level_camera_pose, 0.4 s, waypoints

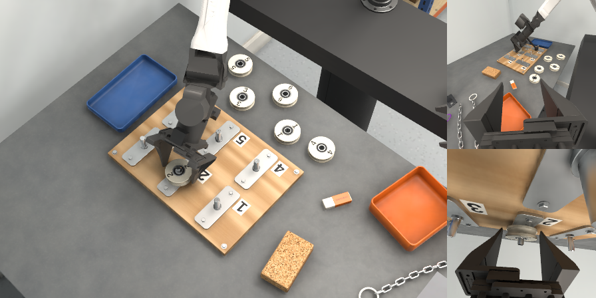R -117 1191 657, -40 71 -58, 84 2 -54, 75. L 394 993 638, -93 36 8, 7 -3 100, 75. Camera 1228, -2 86 51, 100 2 0
R471798414460571442584502446075 L599748410407536508507497600075

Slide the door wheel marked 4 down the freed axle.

R472788419461572443584503446075
